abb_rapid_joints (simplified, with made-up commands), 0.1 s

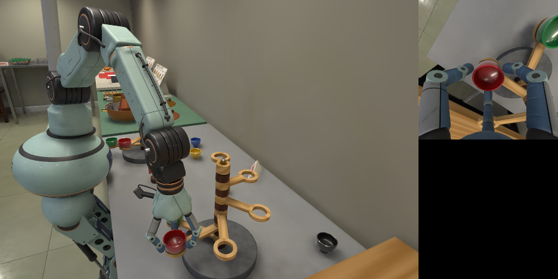R joints 71 52 80 10 44 -91, 185 -574 125, 3 -3 -100, 97 24 2, 60, tips 0 -38 146, 33 19 146, -32 18 146. Torso joints 301. Base. Camera 54 -1020 595, 40 82 -40, 90 -43 2
MoveAbsJ [70.9,51.8,80.2,9.6,44.4,-91.1], v10, fine, tool0;
g_MoveTo 59.7;
Set_thumb [0.0,-38.4,146.3];
Set_index [33.3,18.8,146.2];
Set_middle [-32.0,18.3,145.9];
Set_torso [300.6];
Set_base [0.0,0.0,0.0];

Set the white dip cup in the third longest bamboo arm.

MoveAbsJ [71.0,48.7,82.0,9.4,45.8,-92.4], v150, fine, tool0;
g_MoveTo 73.9;
Set_thumb [0.0,-45.7,146.3];
Set_index [39.5,22.3,146.3];
Set_middle [-38.6,22.4,145.9];
Set_base [0.0,-0.2,0.0];
